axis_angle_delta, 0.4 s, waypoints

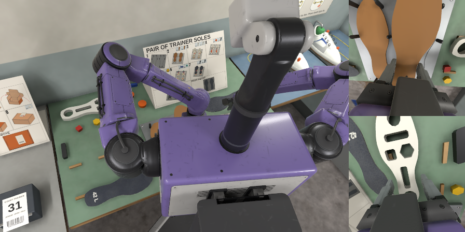R 454 -218 49, 13 4 -99, -95 -29 -13, 75. L 345 12 85, -1 2 -100, 17 -99 -2, 57. Base. Camera -231 190 968, 60 -10 -79, -10 -99 5

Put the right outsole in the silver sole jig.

right position: 0.0 0.0 0.0
left position: -0.2 -4.2 -1.6; rotation: -0.12 -0.03 0.99 8.0; gripper: 4.7
base: 0.0 0.0 0.0
